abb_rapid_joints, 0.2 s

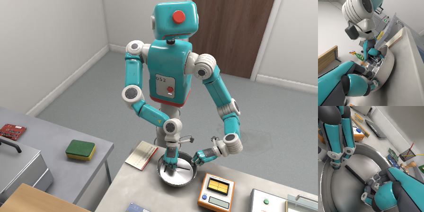R joints 69 -11 -91 66 30 -66 86, 367 151 14, -2 17 -98, 99 11 0, 0, tips 11 24 71, 12 35 73, 4 29 45, -6 26 40, -14 26 36. L joints 3 37 13 93 97 -68 -69, 337 216 34, 31 -39 -87, -53 69 -50, 0, tips 10 -27 82, 14 -35 83, 4 -35 83, -7 -27 38, -14 -27 34. Torso joints 373. Camera 905 282 814, -70 -26 -66, -36 93 1
T_ROB_R: MoveAbsJ [69.0,-11.2,-91.2,65.7,29.9,-66.3,85.5], vmax, fine, tool0;
T_ROB_R: g_MoveTo 0.0;
T_ROB_R: Set_thumb [11.3,23.5,71.3];
T_ROB_R: Set_index [12.3,34.6,72.8];
T_ROB_R: Set_middle [4.5,28.7,45.4];
T_ROB_R: Set_ring [-6.4,26.0,40.0];
T_ROB_R: Set_little [-13.9,25.9,36.1];
T_ROB_L: MoveAbsJ [3.4,36.6,13.3,93.5,96.6,-68.0,-68.7], vmax, fine, tool0;
T_ROB_L: g_MoveTo 0.0;
T_ROB_L: Set_thumb [9.8,-26.7,81.7];
T_ROB_L: Set_index [14.4,-34.8,83.2];
T_ROB_L: Set_middle [4.1,-34.6,83.2];
T_ROB_L: Set_ring [-6.7,-26.9,38.3];
T_ROB_L: Set_little [-14.5,-27.2,34.3];
Set_torso [372.7];

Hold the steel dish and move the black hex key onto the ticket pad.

T_ROB_R: MoveAbsJ [71.1,-10.5,-89.3,68.6,31.6,-69.2,84.7], vmax, fine, tool0;
T_ROB_R: g_MoveTo 0.1;
T_ROB_R: Set_thumb [12.3,29.5,69.3];
T_ROB_R: Set_index [13.3,28.6,69.8];
T_ROB_R: Set_middle [4.4,28.6,45.2];
T_ROB_R: Set_ring [-6.5,26.1,39.8];
T_ROB_R: Set_little [-13.9,26.9,35.1];
T_ROB_L: MoveAbsJ [3.3,36.6,13.4,93.6,96.6,-67.9,-68.6], vmax, fine, tool0;
T_ROB_L: g_MoveTo 0.5;
T_ROB_L: Set_thumb [11.3,-39.6,76.4];
T_ROB_L: Set_index [13.1,-25.5,79.4];
T_ROB_L: Set_middle [3.3,-25.5,78.2];
T_ROB_L: Set_ring [-6.8,-26.2,39.0];
T_ROB_L: Set_little [-14.3,-27.2,34.2];
